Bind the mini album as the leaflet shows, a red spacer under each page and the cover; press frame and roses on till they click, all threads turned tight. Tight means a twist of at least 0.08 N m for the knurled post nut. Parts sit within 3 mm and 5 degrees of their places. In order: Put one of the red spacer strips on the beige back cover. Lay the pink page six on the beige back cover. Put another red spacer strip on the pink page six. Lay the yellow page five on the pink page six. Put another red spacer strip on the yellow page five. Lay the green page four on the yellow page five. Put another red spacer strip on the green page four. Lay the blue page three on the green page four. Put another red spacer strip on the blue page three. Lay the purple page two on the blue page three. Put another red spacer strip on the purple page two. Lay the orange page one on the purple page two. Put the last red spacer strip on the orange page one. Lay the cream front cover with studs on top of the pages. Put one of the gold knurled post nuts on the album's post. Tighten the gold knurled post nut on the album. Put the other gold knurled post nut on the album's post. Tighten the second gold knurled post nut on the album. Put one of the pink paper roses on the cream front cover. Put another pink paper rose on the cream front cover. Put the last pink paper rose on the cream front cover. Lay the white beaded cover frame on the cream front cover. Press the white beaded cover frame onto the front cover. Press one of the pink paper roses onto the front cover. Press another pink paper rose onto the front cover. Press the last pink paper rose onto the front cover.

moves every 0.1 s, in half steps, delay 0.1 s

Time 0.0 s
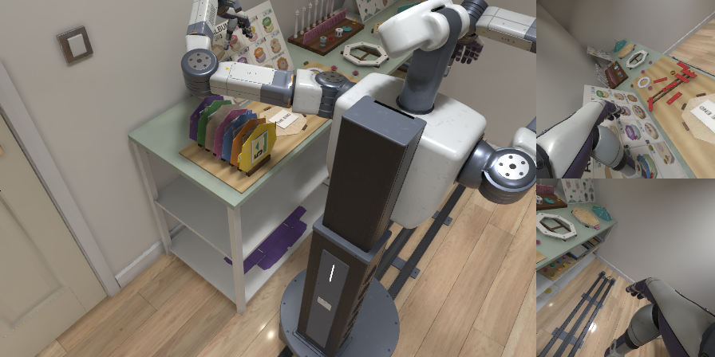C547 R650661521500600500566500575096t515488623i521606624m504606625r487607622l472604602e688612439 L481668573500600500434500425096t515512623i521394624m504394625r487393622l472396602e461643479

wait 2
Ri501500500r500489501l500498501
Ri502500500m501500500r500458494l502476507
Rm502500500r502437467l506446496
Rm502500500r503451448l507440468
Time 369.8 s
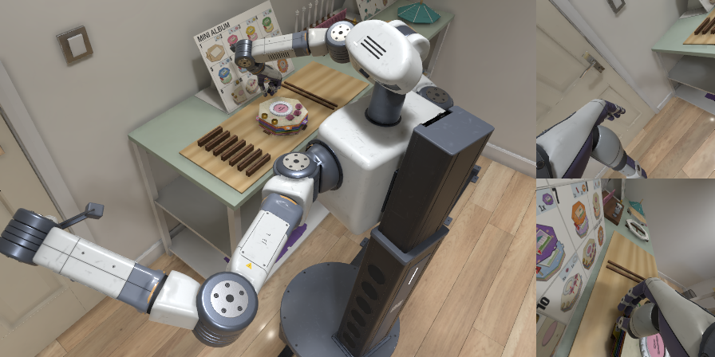C547 R507717565500600499583500556007t515536625i523558625m506558625r490540566l479539559e563647530 L399677361500600500557500418096t515512623i521394624m504394625r487393622l472396602e485653319

R506508492
R506504492
R505500495
hold
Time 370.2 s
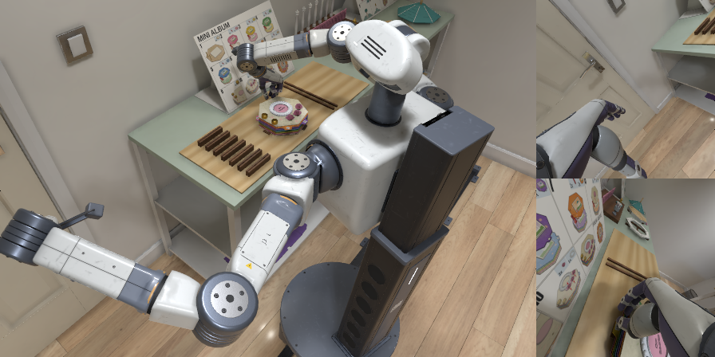C547 R508718564500600500583500556007t515536625i523558625m506558625r490540566l479539559e564647531 L399677361500600500557500418096t515512623i521394624m504394625r487393622l472396602e485653319

R500500498
R500500498m501500500
hold
hold
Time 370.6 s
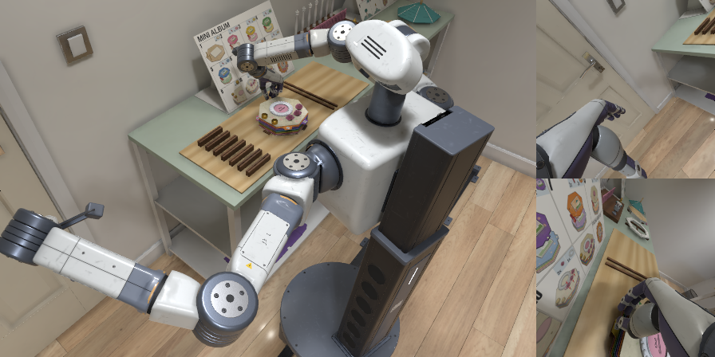C547 R509718564500600500583500556007t515536625i523558625m507558625r490540566l479539559e565647531 L399677361500600500557500418096t515512623i521394624m504394625r487393622l472396602e485653319

hold
hold
hold
R500498500
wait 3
R499492502
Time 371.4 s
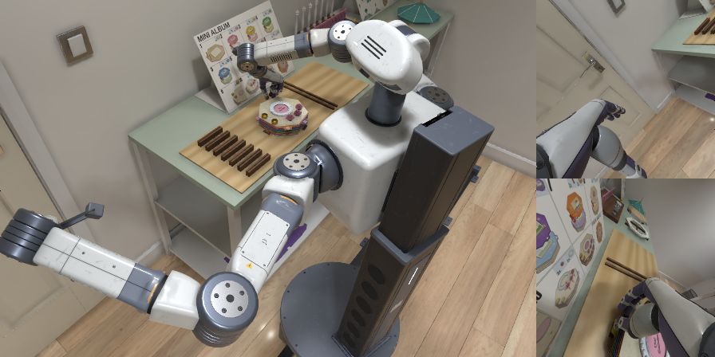C547 R509718564500600500583500556007t515536625i523558625m507558625r490540566l479539559e565647531 L399677361500600500557500418096t515512623i521394624m504394625r487393622l472396602e485653319

R497480505e497486495
R497456507500496500500e501472496
R505438503502488500500e519456502
R522434489500472500500e549440515
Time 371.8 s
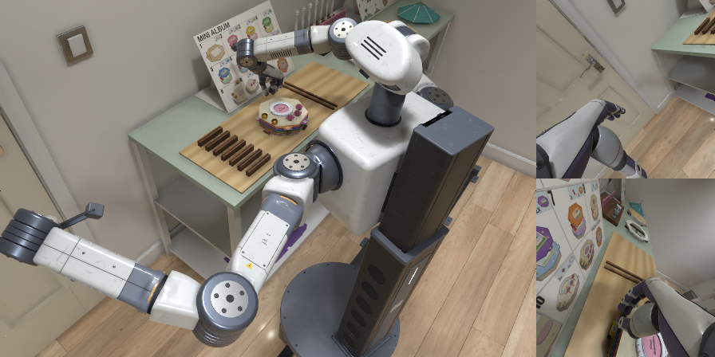C547 R508711565500600500581500559007t515536625i523558625m507558625r490540566l479539559e566642531 L399677361500600500557500418096t515512623i521394624m504394625r487393622l472396602e485653319

R544444475500456500500e580430525
R563460463500440500500e606430531
R574472456500428500500e622438529
R579480451500424500500e629450523
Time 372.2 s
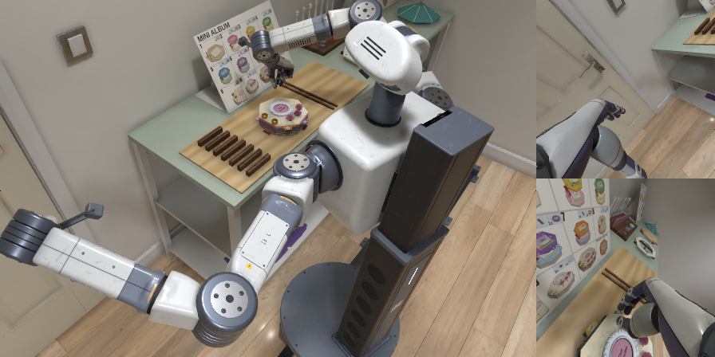C547 R519702559500600501554500584007t515536625i523558625m507558625r490540566l479539559e584629536 L399677361500600500557500418096t515512623i521394624m504394625r487393622l472396602e485653319

R578484449498424499500e631462517
R575484450498426499500e628474511
R568484455498432499500e620486505
R551488465500448500500e597494500
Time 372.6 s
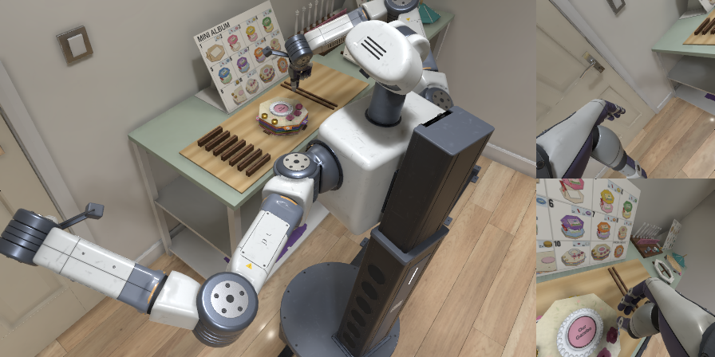C547 R532699550500600500513500599007t515536625i523558625m507558625r490540566l479539559e603624538 L399677361500600500557500418096t515512623i521394624m504394625r487393622l472396602e485653319

R534492478500466500500
R516498488500482500500
R505500497
hold
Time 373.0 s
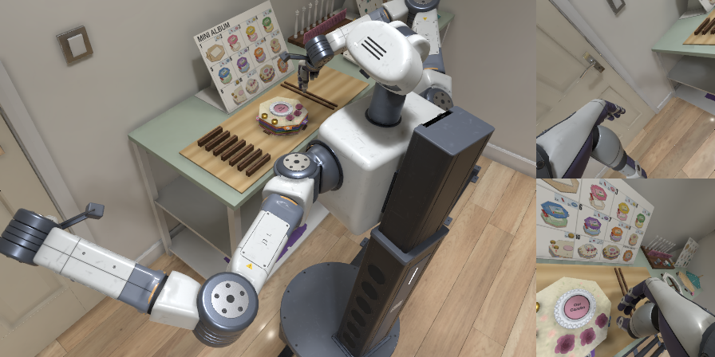C547 R538697546500600500491500600007t515536625i523558625m507558625r490540566l479539559e618623538 L399677361500600500557500418096t515512623i521394624m504394625r487393622l472396602e485653319

hold
R493502504500508500500
R484504510500516500500
R466508520500532500500
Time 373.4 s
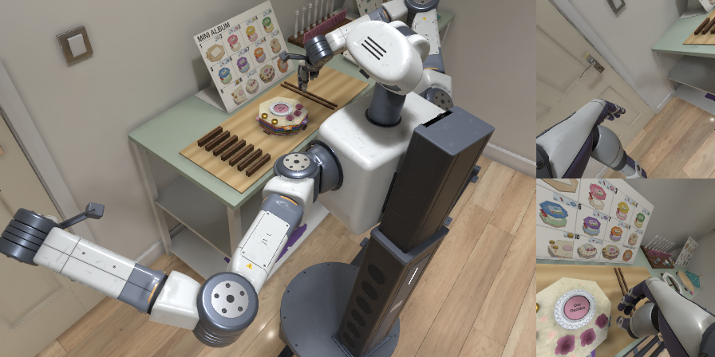C547 R537698547500600500496500600007t515536625i523558625m507558625r490540566l479539559e616623538 L399677361500600500557500418096t515512623i521394624m504394625r487393622l472396602e485653319

R452512532500548500500
R435518540500562500500e384510496
R427520546500572500500e372520489
R423520549500576500500e367534484
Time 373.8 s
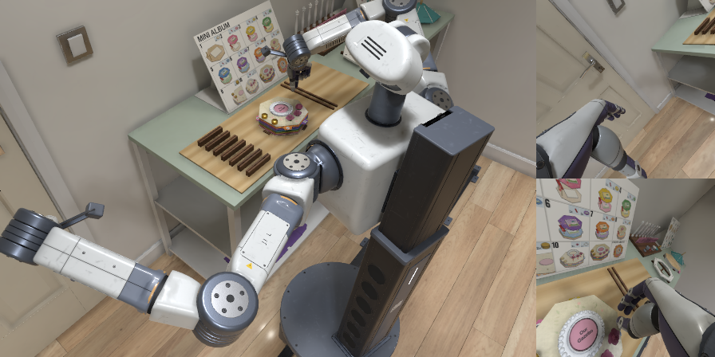C547 R528700553500600500527500596007t515536625i523558625m507558625r490540566l479539559e602625539 L399677361500600500557500418096t515512623i521394624m504394625r487393622l472396602e485653319

R423522549500576500500e372550479
R428524545500570500500e379556473
R438532541500562500500
R454540531502548500500
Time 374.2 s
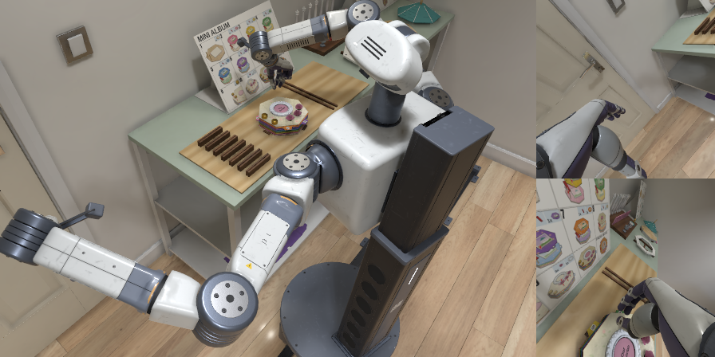C547 R513705562500600499570500572007t515536625i523558625m507558625r490540566l479539559e577633534 L399677361500600500557500418096t515512623i521394624m504394625r487393622l472396602e485653319

R470550519502532501500
R488552509502516501500
R499548502
R505534495
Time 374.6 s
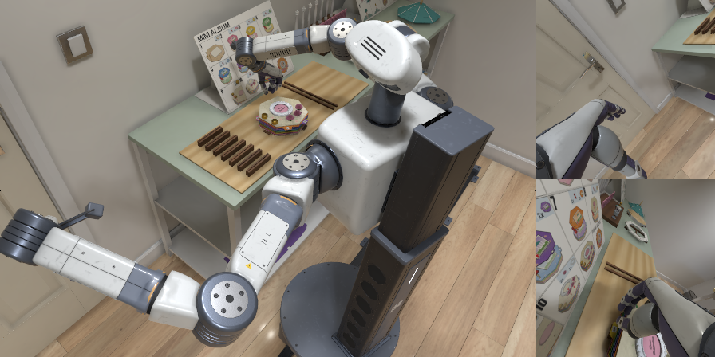C547 R508716565500600500583500556007t515536625i523558625m507558625r490540566l479539559e564646530 L399677361500600500557500418096t515512623i521394624m504394625r487393622l472396602e485653319

R506520492500500500500
R506506492
R504502493
R503500495
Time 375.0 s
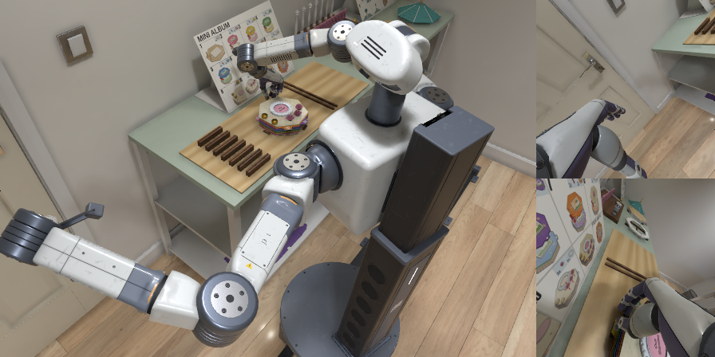C547 R509718564500600500583500556007t515536625i523558625m507558625r490540566l479539559e565647531 L399677361500600500557500418096t515512623i521394624m504394625r487393622l472396602e485653319

hold
R501498498m499500500
hold
hold
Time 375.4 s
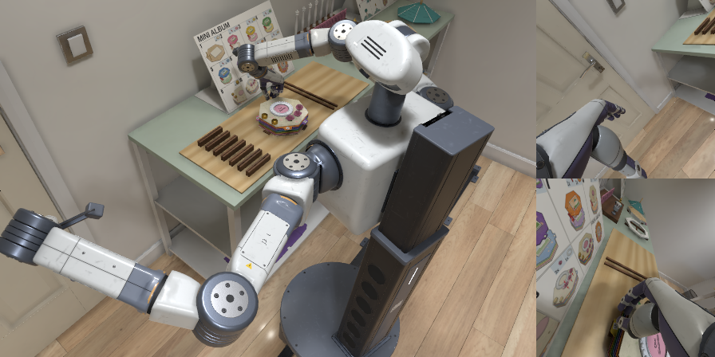C547 R509718563500600500583500556007t515536625i523558625m506558625r490540566l479539559e565646531 L399677361500600500557500418096t515512623i521394624m504394625r487393622l472396602e485653319

Rm500499500
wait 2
R499492502
R497482505
R497458507500496500500e503470495
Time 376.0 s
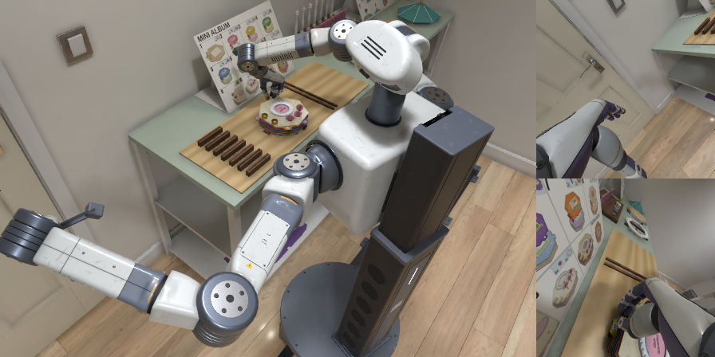C547 R509717564500600500583500556007t515536625i523558625m506558625r490540566l479539559e565646531 L399677361500600500557500418096t515512623i521394624m504394625r487393622l472396602e485653319

R505438503500490500500
R522432491500472500500
R544444475500456500500
R561460463500438500500
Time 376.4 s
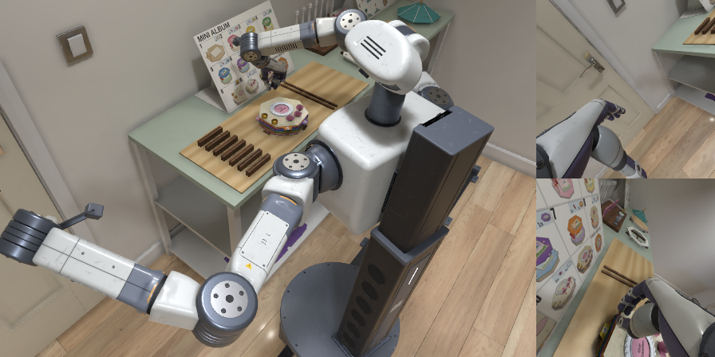C547 R511706563500600500575500566007t515536625i523558625m506558625r490540566l479539559e569639532 L399677361500600500557500418096t515512623i521394624m504394625r487393622l472396602e485653319

R572472457500428500500e621438527
R577480451498424500500e626448520
R576482449498424499500e631458515
R573482452500426498500e627474509
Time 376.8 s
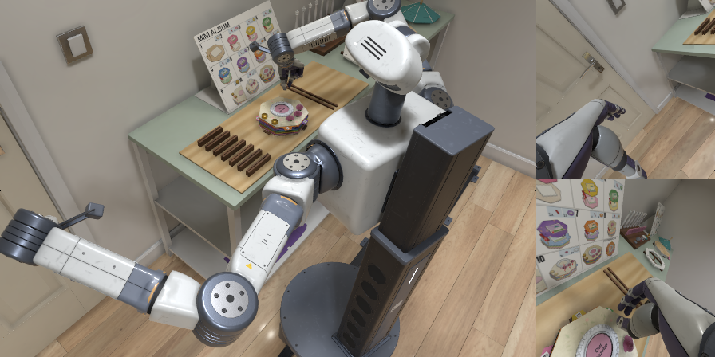C547 R527700554500600500531500595007t515536625i523558625m506558625r490540566l479539559e597625538 L399677361500600500557500418096t515512623i521394624m504394625r487393622l472396602e485653319

R568484455500432500500e620486505
R551488465500446500500e597494500
R534492478498464500500
R516498490
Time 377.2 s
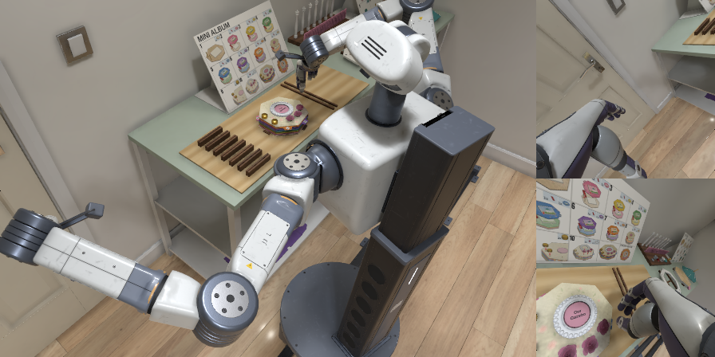C547 R537697547500600501494499600007t515536625i523558625m506558625r490540566l479539559e617623538 L400677361500600500557500418096t515512623i521394624m504394625r487393622l472396602e485653319

R505500497
R500500498500500498500
hold
R500500500
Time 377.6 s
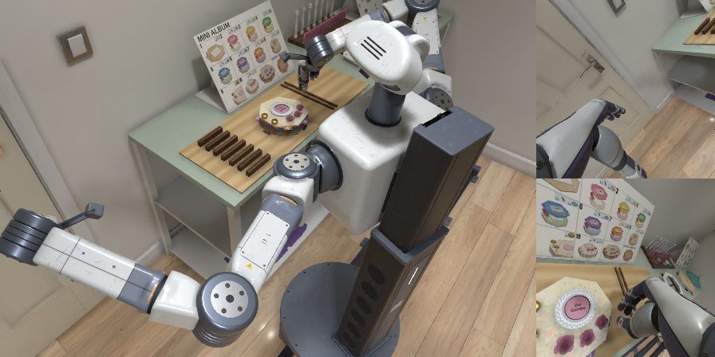C547 R538697546500600500492500600007t515536625i523558625m506558625r490540566l479539559e618623538 L399677361500600500557500418096t515512623i521394624m504394625r487393622l472396602e485653319

R501502498500504500500
R506506490500512500500
R513514474500526500500
R521520458500544500500
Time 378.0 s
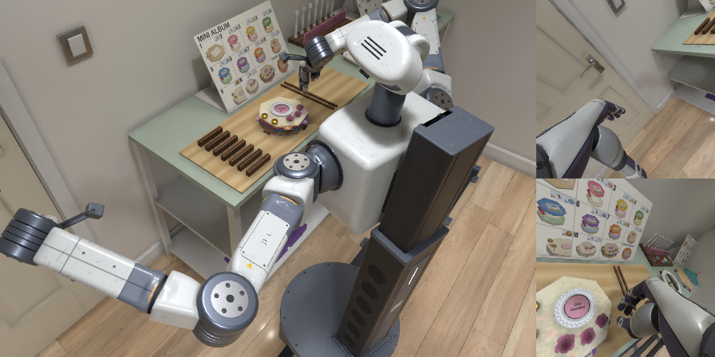C547 R539699544500600500500500600007t515536625i523558625m506558625r490540566l479539559e616623538 L399677361500600500557500418096t515512623i521394624m504394625r487393622l472396602e485653319

R527528447500558500500e442496499
R527534440500566500500e434500499
R526544445500560500500e436510500
R519554459500546498500
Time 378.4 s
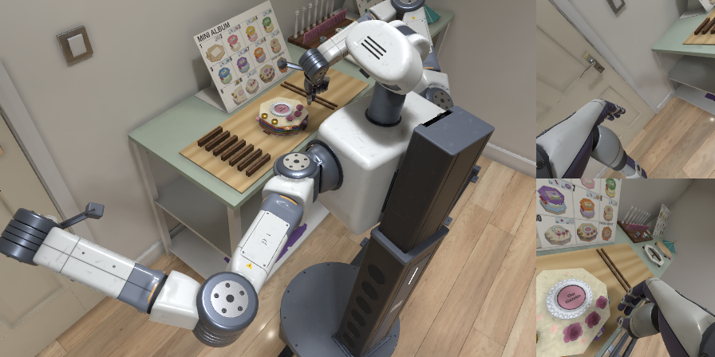C547 R544704535499600500535500594007t515536625i523558625m506558625r490540566l479539559e608622538 L399677361500600500557500418096t515512623i521394624m504394625r487393622l472396602e485653319

R511558477500528498500
R504560491
R498548500
R493532504
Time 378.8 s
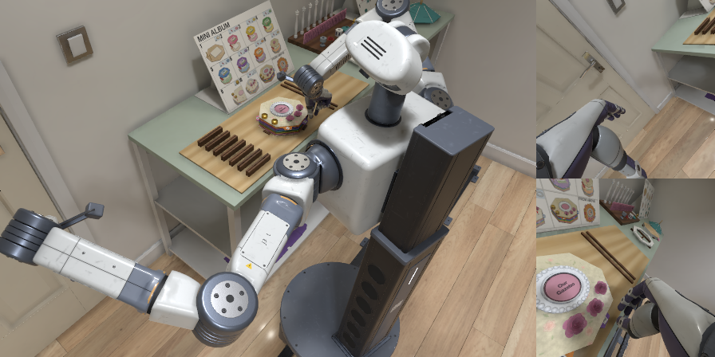C547 R546715530500600500550500587007t515536625i523558625m506558625r490540566l479539559e599628539 L399677361500600500557500418096t515512623i521394624m504394625r487393622l472396602e485653319

R491516506
R491506506
R491500506
hold
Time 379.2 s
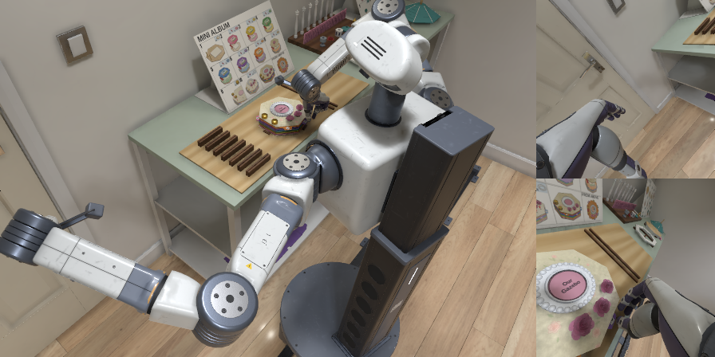C547 R544718531500600500550500587007t515536625i523558625m506558625r490540566l479539559e597631540 L399677361500600500557500418096t515512623i521394624m504394625r487393622l472396602e485653319

R496500501
hold
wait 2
R504490499
R505476497
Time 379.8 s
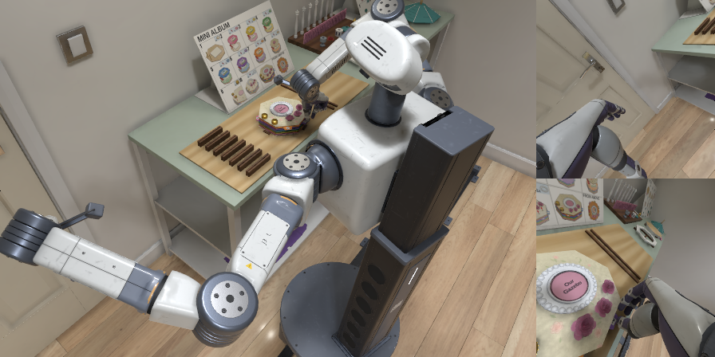C547 R544718532500600500550500587007t515536625i523558625m506558625r490540566l479539559e596631540 L399677361500600500557500418096t515512623i521394624m504394625r487393622l472396602e485653319

R506448499500496500500e525466492
R503428505500488500500e536456487
R493428524500470500500e551458490
R483442543500450500500e563474496
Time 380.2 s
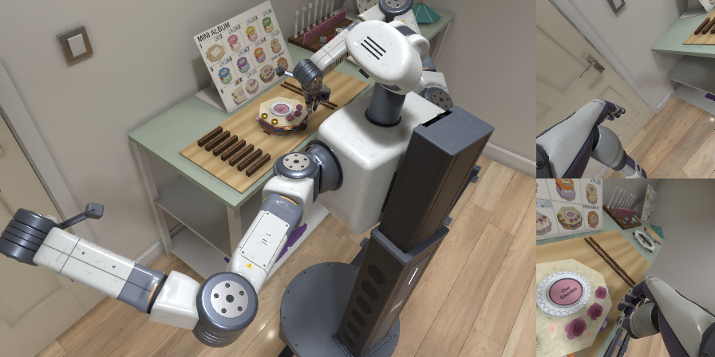C547 R544707532500600500545500589007t515536625i523558625m506558625r490540566l479539559e600626539 L399677361500600500557500418096t515512623i521394624m504394625r487393622l472396602e485653319

R475456559500434500500e569488498
R473466562500430500500e572498500
R477474551500442500500
R483482535500460500500
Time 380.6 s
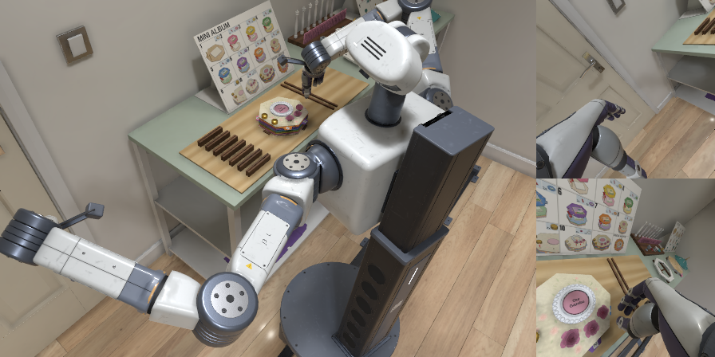C547 R540699543501600500505500600007t515536625i523558625m506558625r490540566l479539559e613622538 L399677361500600500557500418096t515512623i521394624m504394625r487393622l472396602e485653319

R492492518500480502500
hold
hold
R500500498500500500500
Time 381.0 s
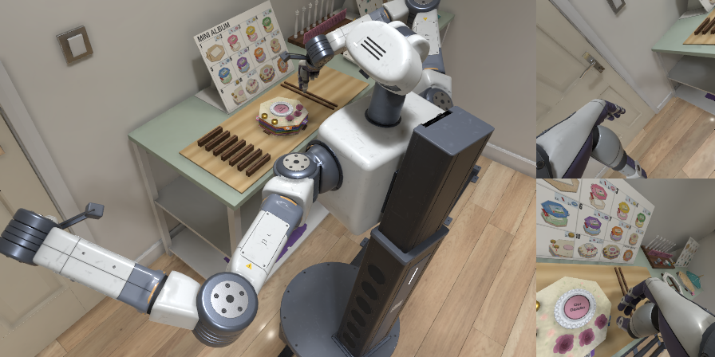C547 R538697546500600500492500600007t515536625i523558625m506558625r490540566l479539559e618623538 L399677361500600500557500418096t515512623i521394624m504394625r487393622l472396602e485653319

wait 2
R505498503t500489500i500512500m500512500
R510494506t500477500i500524500m500524500
R521486511t501476500i500524500m500524500
R530478516
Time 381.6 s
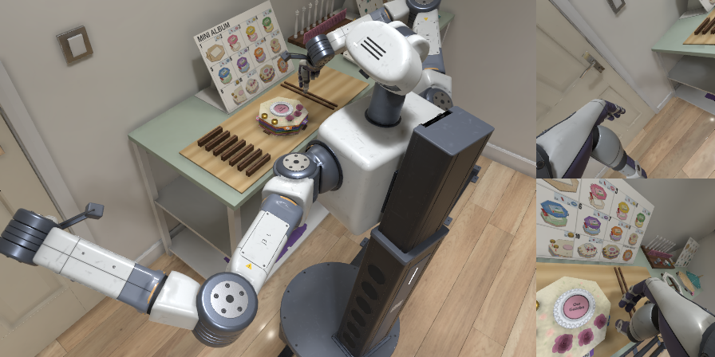C547 R539697547500600500491500600030t515525625i524570626m506570626r490540566l479539559e619623538 L399677361500600500557500418096t515512623i521394624m504394625r487393622l472396602e485653319

R542472521
R547468524e561498488
R550466527e562498485
R547466526e560502484
